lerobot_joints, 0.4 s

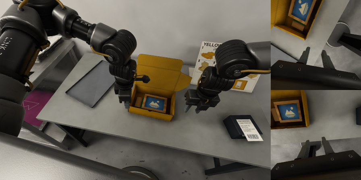R joints 103 24 -112 117 -68 3 -7, 456 -160 214, 1 3 -100, 16 -99 -2, 41. L joints 103 20 -110 122 -69 3 -66, 424 133 218, -1 -2 -100, -97 -24 1, 40. Torso joints 801. Base. Head 14 52. Camera 123 17 711, 60 16 -78, 25 -97 0
{"right_j1.pos": 103.4, "right_j2.pos": 23.6, "right_j3.pos": -111.9, "right_j4.pos": 117.4, "right_j5.pos": -68.5, "right_j6.pos": 2.8, "right_j7.pos": -7.1, "right_grip.pos": 37, "left_j1.pos": 103.1, "left_j2.pos": 20.1, "left_j3.pos": -109.8, "left_j4.pos": 122.3, "left_j5.pos": -69.3, "left_j6.pos": 2.5, "left_j7.pos": -65.8, "left_grip.pos": 36, "t1.pos": 801.2, "forward.pos": 0.0, "left.pos": 0.0, "turn_left.pos": 0.0, "pan.pos": 14.4, "tilt.pos": 51.6}

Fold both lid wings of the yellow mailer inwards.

{"right_j1.pos": 107.3, "right_j2.pos": 28.4, "right_j3.pos": -112.7, "right_j4.pos": 107.0, "right_j5.pos": -64.0, "right_j6.pos": 10.5, "right_j7.pos": -53.3, "right_grip.pos": 37, "left_j1.pos": 105.8, "left_j2.pos": 32.0, "left_j3.pos": -109.4, "left_j4.pos": 108.9, "left_j5.pos": -68.2, "left_j6.pos": 11.1, "left_j7.pos": -82.9, "left_grip.pos": 36, "t1.pos": 801.1, "forward.pos": 0.0, "left.pos": 0.0, "turn_left.pos": 0.0, "pan.pos": 14.3, "tilt.pos": 51.6}
